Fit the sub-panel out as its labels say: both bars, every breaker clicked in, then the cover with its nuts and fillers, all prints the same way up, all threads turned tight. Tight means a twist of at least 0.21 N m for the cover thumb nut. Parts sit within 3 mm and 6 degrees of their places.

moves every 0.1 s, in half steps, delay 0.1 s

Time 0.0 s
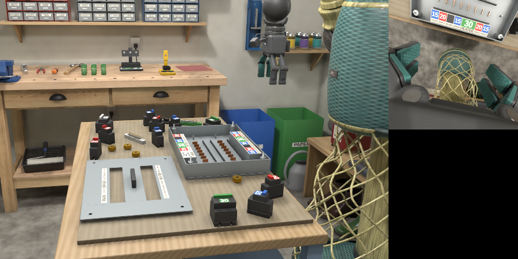C518 R562567582500600499485501599112e602429662

hold
R500494500
R500482500e500482500
R500466500e499464498
R502452499e500454500
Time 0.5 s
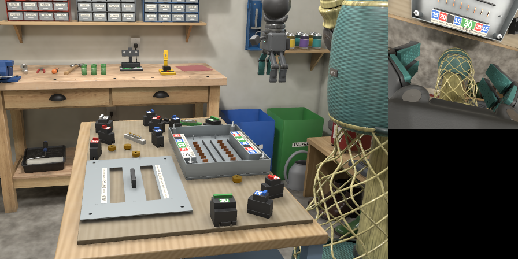C518 R561564582500600499485501599112e602427662

R502446499e504454505
R500450500e503456503
R500458500e500458500
R500462500e499458498
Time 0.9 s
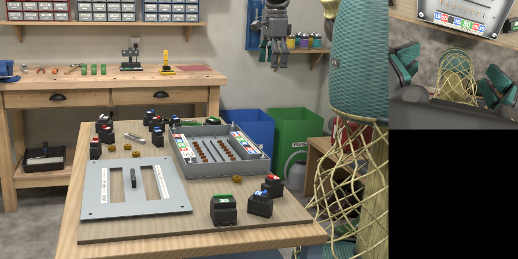C518 R562554582500600499485501599112e603417663

R500466500e497460497
R500476500e496468493
Re496486495
R500500500
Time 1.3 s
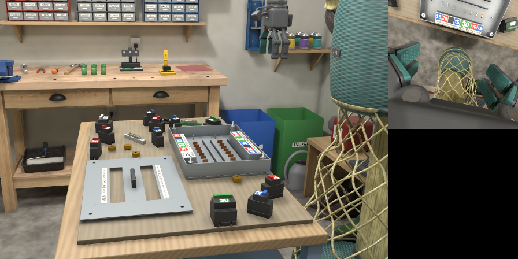C518 R562547582500600500485500599112e602409662

hold
hold
hold
B500500502
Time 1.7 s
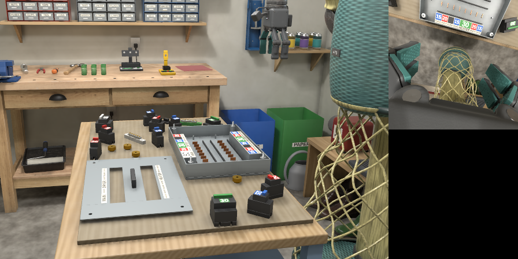C518 R562547582500600499485501599112e602409661

B500500507
B499500516
B498500526
R503500497 B498500535
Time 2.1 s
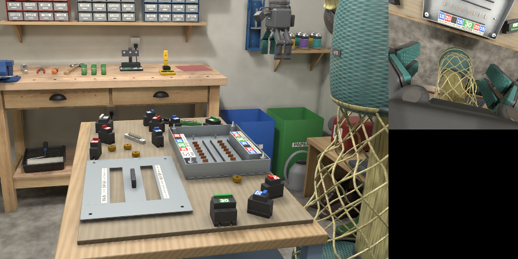C518 R563547580500600499483501599112e602409660

B498500543
B497500551
B496500558
R502498499 B496500564
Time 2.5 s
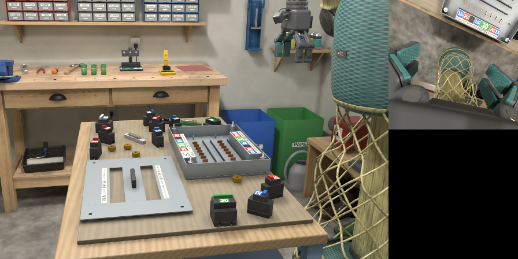C518 R575547563500600499469501595112e602409650

B496500569
R501500497 B496500574
B496500579
B496500581
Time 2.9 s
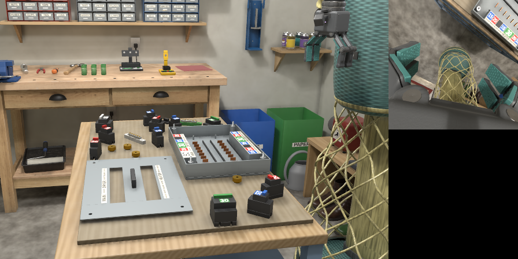C518 R597547543500600500450501586112e604409634

B495500582
B495500582
B495500582
B495500580
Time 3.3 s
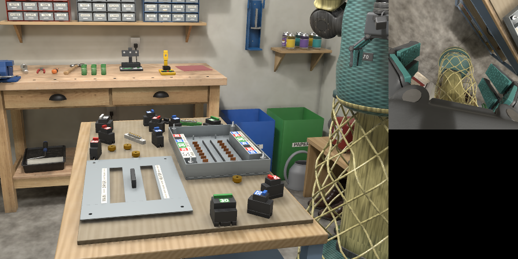C518 R623547527500600500432500574112e611409616

B495500577
B496500575
B496500570
B496500563
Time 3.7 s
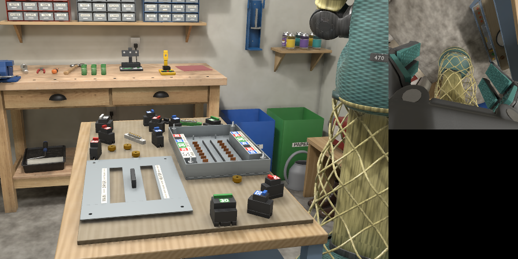C518 R653547518500600500417500556112e622409601

B497500556
B497500550
B497500543
R498500501 B498500534
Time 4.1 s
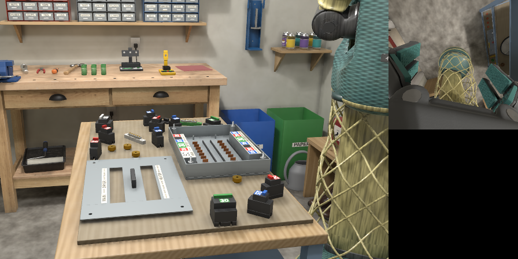C518 R677547515500600500409500540112e632409592

B499500525
B499500516
R496498501
B504500501
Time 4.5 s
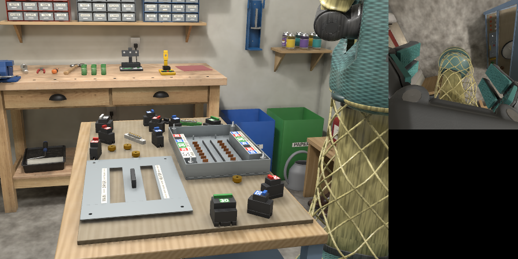C518 R688547515500600500406500533112e637409588

B513500500
B523500500
B532500499
B541500499
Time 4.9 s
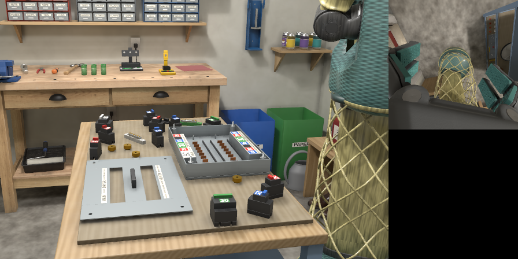C518 R687547509500600499405501532112e635409583

B549500500
R499500498 B556500500
B561500501
B565500501
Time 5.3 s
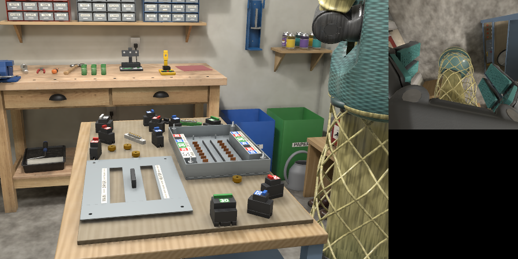C518 R681547492500600500405501532112e628409564

B567500502
B568500502
B567500502
B565500502
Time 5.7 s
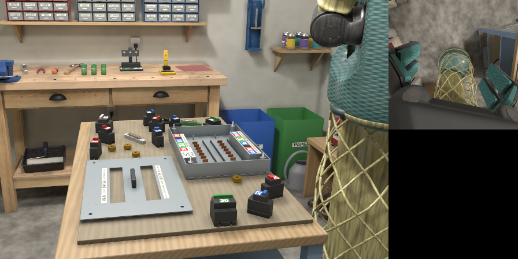C518 R671547461500600500405501532112e619409536

B561500502
B556500502
B549500501
B541500501
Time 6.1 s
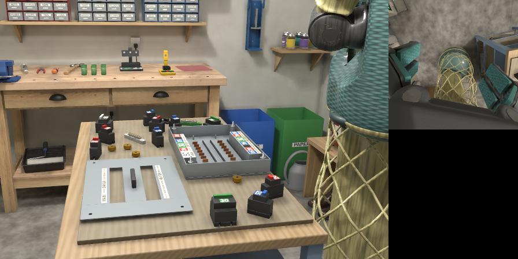C518 R663547436501600500405501531112e611409511

B532500501
B523500501
B513500500
B504500498
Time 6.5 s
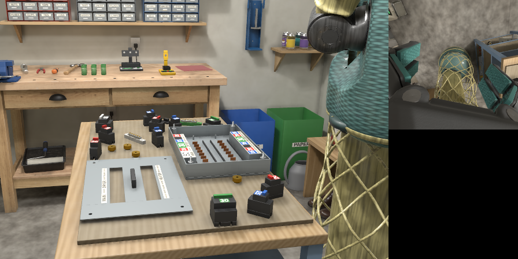C518 R660547424501600500405501531112e607409497

B499500492
B497500483
B496500472
B495500462
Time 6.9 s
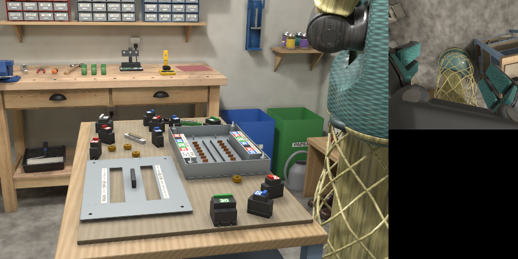C518 R655547425500600500406500534112e605409498

R496500501 B493500453
B492500445
B491500437
B491500431
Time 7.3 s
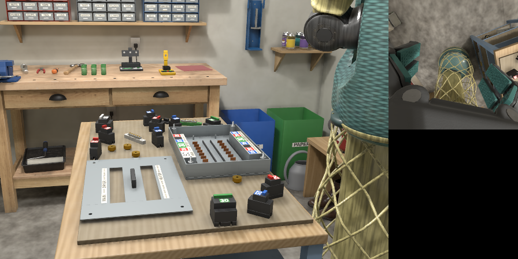C518 R636547430500600500412500548112e598409508

B491500425
B490500422
R499498503 B489500420
B489500419
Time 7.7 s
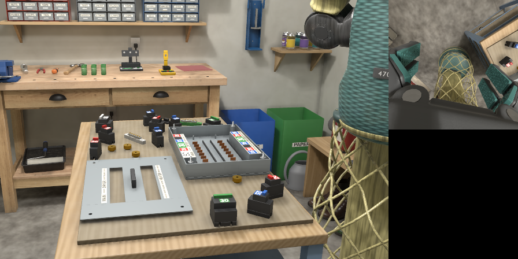C518 R612547439501600500423501564112e590409526

B489501418
B490501420
B490501423
B490500428
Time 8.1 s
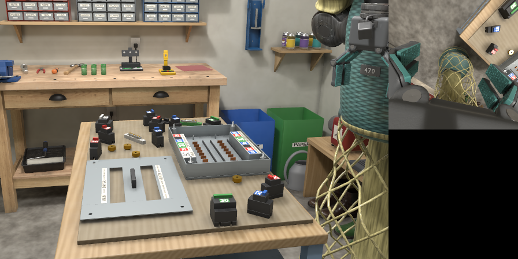C518 R584547460500600500443501582112e585409547

R502500499 B491500434
B492500440
B493500447
R501500497 B494500456
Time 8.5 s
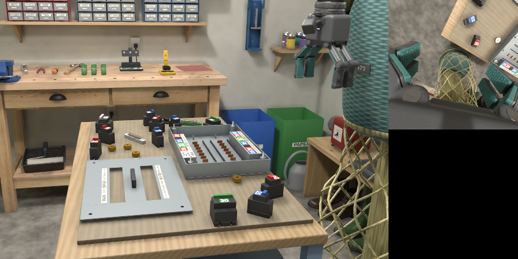C518 R568547479500600499460501592112e586409565

B496500466
B497500476
B498500487
R501500496
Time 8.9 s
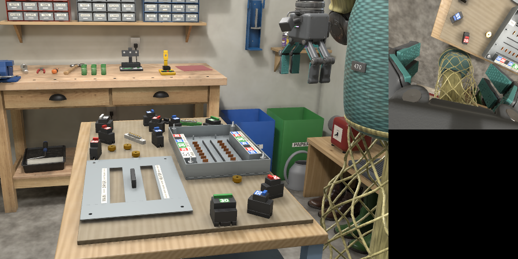C518 R562547489500600499468501595112e588409574

R501500497
hold
hold
hold
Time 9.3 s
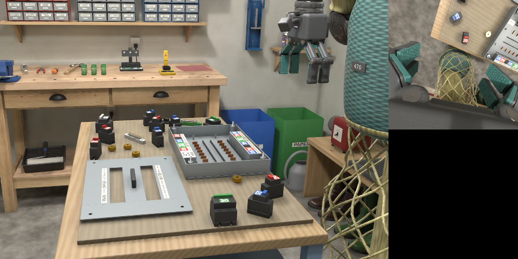C518 R562547489500600500469501595112e588409575

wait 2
R502500499
R504500499499498498500
R506502500499498496500
R508502499499496496500e478506510
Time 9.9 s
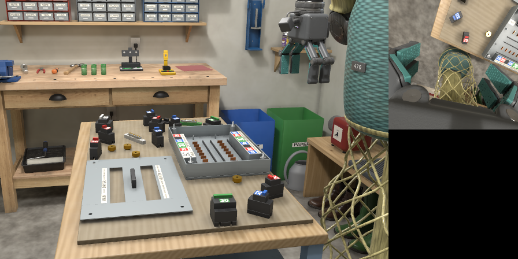C518 R562547489501600499468501595112e588409575

R510502499499496496500e472508512
R509502497500496494500e470508512
R509500497500496494500e468510513
R512500498497494492500e466510518
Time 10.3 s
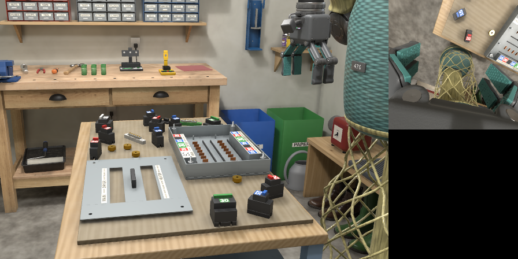C518 R564547489504600499466503594112e583410577

R515502499497494492500e462512519
R513500500497494492500e458516521
R514500497497494491500e455518522
R514500497496494489500e452520525
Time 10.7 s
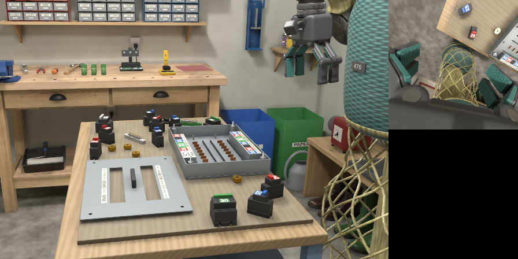C518 R566547489509600498462506592112e575413581

R514498497496492489500e446524527
R515498499495492491500e445526530
R513496500494492489500e443530532
R511496501494492489500e441534533
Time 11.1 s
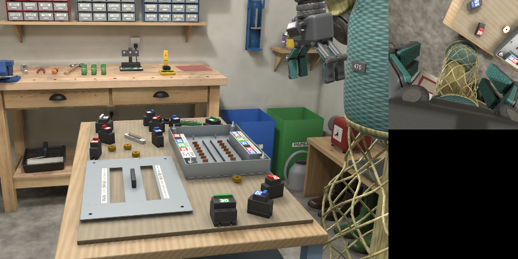C518 R569547488517598495458512590112e564418586

R508494499494492489500e440538535
R506492500494492489500e437542538
R505492502492492488500e436546541
R501492504492492488500e436548543
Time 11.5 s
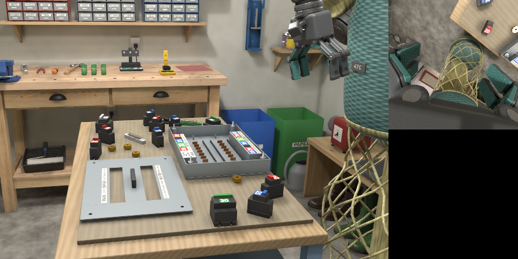C518 R571546488524597493454518587112e551425594

R499492504492492488500e435554545
R496490506490494489500e436558547
R490490508490494489500e439560550
R486490509490494491500e440566552
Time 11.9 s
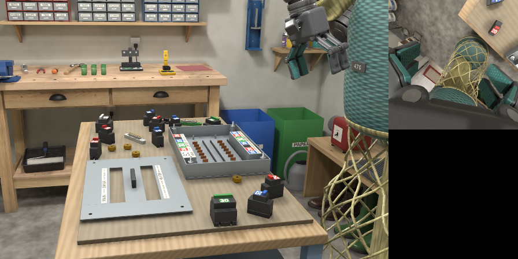C518 R571544489533594487451528582112e538436603

R482492510489496491500e442570554
R479492513489498491500e446572559
R474494517489498491500e449576562
R470496519489498491500e453580560
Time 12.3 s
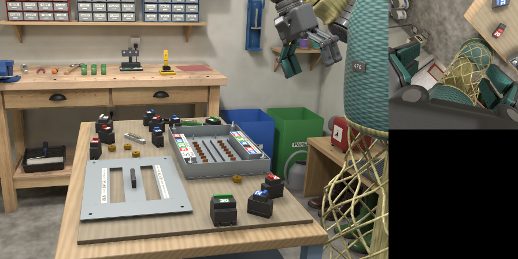C518 R567542492539590482450537578112e526451615

R467496520489500491500e457584561
R461500522487502494500e463586564
R456502526488502496500e468586566
R453504531490504495500e473586569
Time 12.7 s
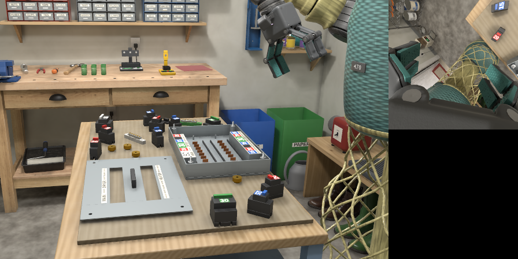C518 R560541496544586474452547575112e517468628

R450508534490506495500e479586568
R446514540490506495500e485588573
R445516542490506497500e490590575
R442520545493508498500e496590573
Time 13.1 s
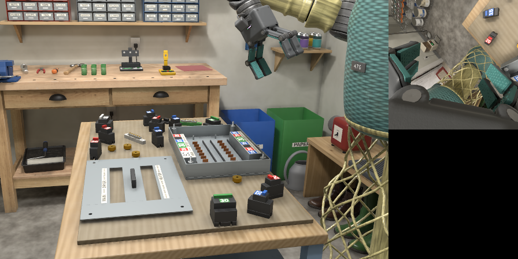C518 R549543503546582466457554572112e512487643

R440524548494510500500e503584575
R438528555494512500500e510582579
R440530559496514499500e516578577
R441534562498514501500e520574571
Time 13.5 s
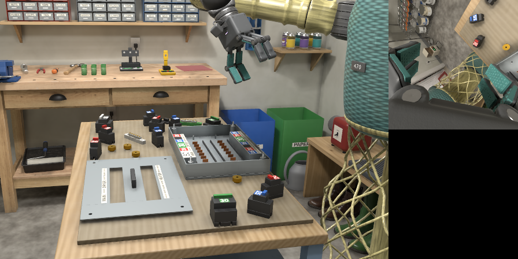C518 R536547514544579458462559571112e512506660

R440538567498514501500e527572571
R440540571499514503500e530566574
R442542577501514502500
R445542580503516503500
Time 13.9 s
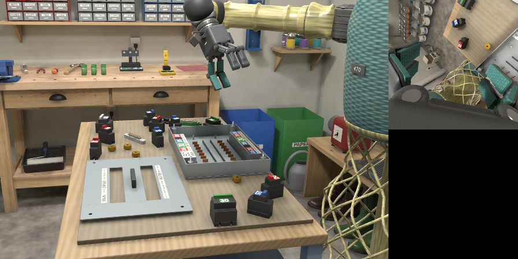C518 R523555528539578452470560574112e518522676

R450548583505516502500
R451546586506516504500
R453548592506516504500
R458546593508516504500
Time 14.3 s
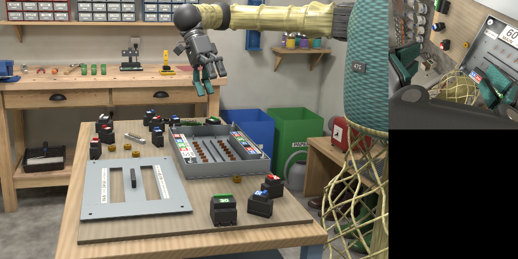C518 R510566548531581449478558579112e527523692

R463546595510516505500
R465544596512516504500
R470540599512516504500
R472540598515516506500
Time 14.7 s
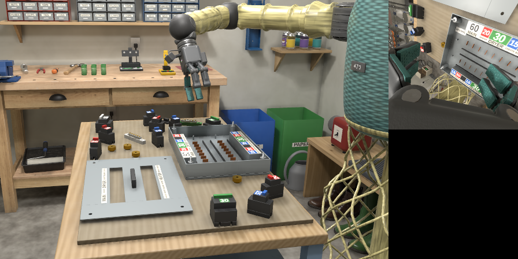C518 R501576569523584451487552584112e538522706

R477540599515514506500
R481536598514514504500
R485532598516514503500
R488528595516512505500
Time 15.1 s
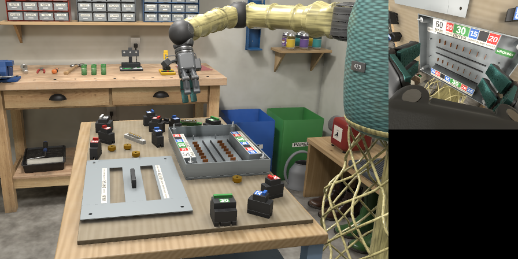C518 R496585591515589457495544590112e550522717

R491524592516512505500
R493522591516512503500
R494518589516510503500
R498516585518508502500
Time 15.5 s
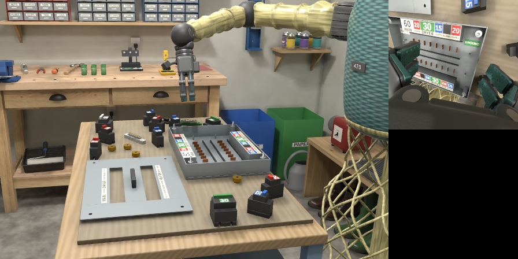C518 R494590610509593465502535594112e561521726

R500512580518508502500
R501510578516510503500
R502508573514508504500
R502504567516506503500
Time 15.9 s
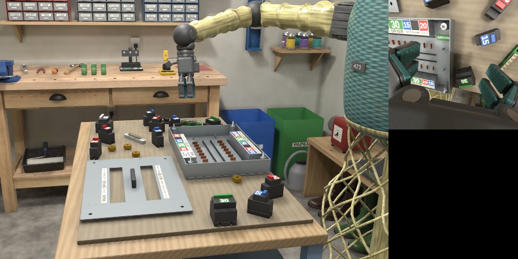C518 R493594630505597477509523597112e570521732

R502502563515506501500
R503500558513506502500
R504500556513506502500
R506498549511506502500
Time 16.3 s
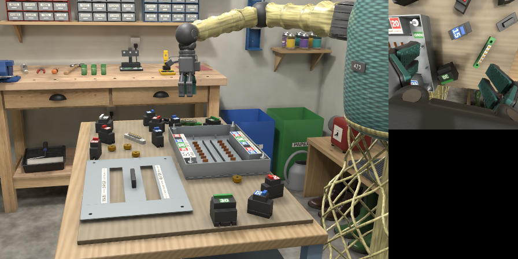C518 R493595643503599485513514598112e577522736

R504498543511504501500
R504496537511502501500
R503496533509502501500e515506506
R503496527507504502500e513506506
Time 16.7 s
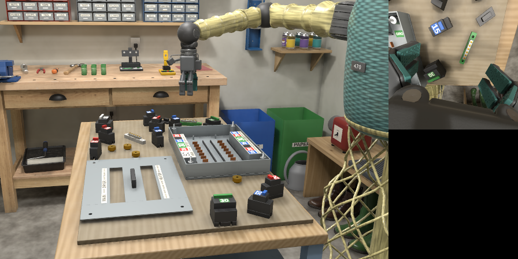C518 R494594655501600494516506599112e582523738

R501496523507502502500e510502503
R502496518e507498502
R502498512504502499500e505500502
R503498508e503500501
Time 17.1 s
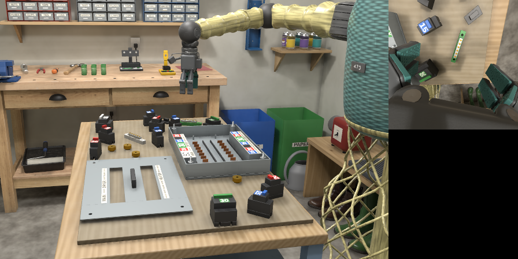C518 R495594660500600498517502598112e585523739

Re500500500
R501498502e502500499
R501500497e500500500
R501498497501500502500e500500500
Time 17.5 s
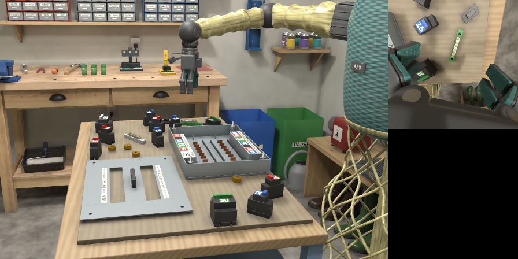C518 R495594661501600499518501598112e585523739

Re500500500
Re500500500
Re500500500
Re500500500
Re500500500
Re500500500
R502496499e500500500
Re500500500
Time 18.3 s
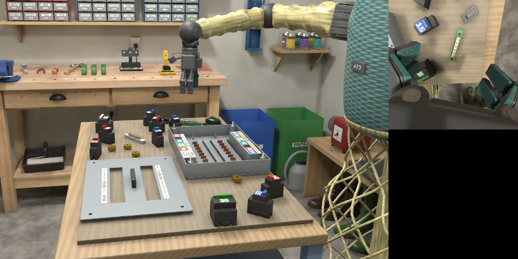C518 R495594661500600499518501598112e585523739

Re500500500
Re497500499
Re497500499
Re497500499
Re498500501
Re500500500
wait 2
R499498504502500499460
R499500511502500499460
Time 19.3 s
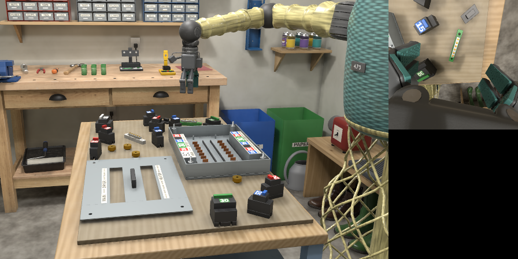C518 R495593661500600499518501598112e586523739

R501522508500500500460
R501548502500500500460
R500560500500500500463
R499558498
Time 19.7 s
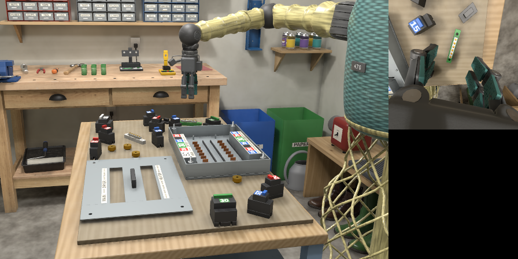C518 R495598663500600500518500598057e586523739

R503540501
R503520501
R502506499
hold
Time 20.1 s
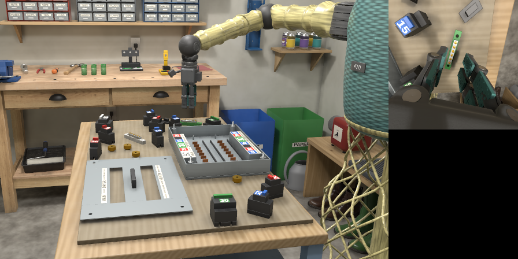C518 R495607664500600500518500598032e584524739

R501498496
hold
hold
hold
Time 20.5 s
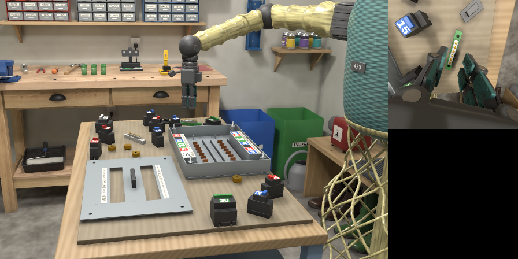C518 R495608663500600500518500598032e584524739

R501500497
R501502497
hold
hold
hold
